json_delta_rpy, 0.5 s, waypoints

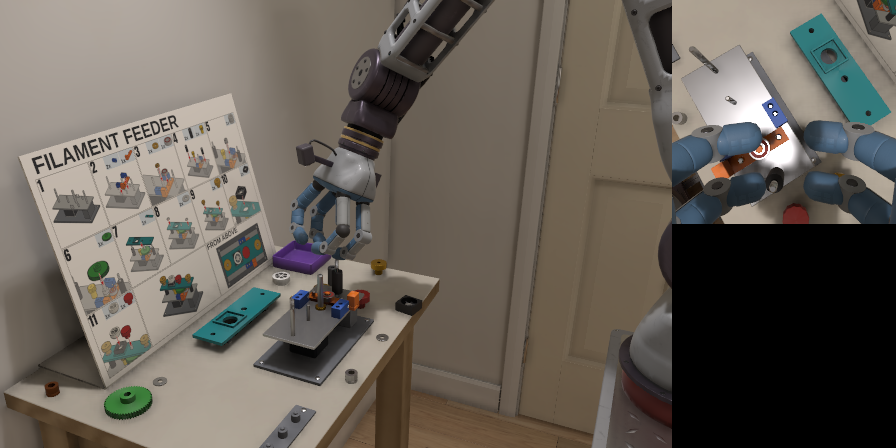R 782 28 118, 22 39 -89, 86 -51 -1, 24, tips 18 -20 131, 18 20 131, -18 20 131, -18 -20 131. Base. Camera 396 762 495, 41 -83 -37, -90 -44 -1

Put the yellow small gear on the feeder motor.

{"arm": {"position": {"x": 41.9, "y": -8.3, "z": -27.0}, "rotation": {"roll": -9.1, "pitch": 5.1, "yaw": -35.6}, "thumb": {"thumb_x": 0.0, "thumb_y": -0.1, "thumb_z": -0.1}, "index": {"index_x": 0.0, "index_y": 0.1, "index_z": -0.1}, "middle": {"middle_x": 0.0, "middle_y": 0.1, "middle_z": -0.1}, "ring": {"ring_x": 0.0, "ring_y": 0.3, "ring_z": -0.1}}, "base": {"forward": 0.1, "left": 0.0, "turn_left": 0.0}}
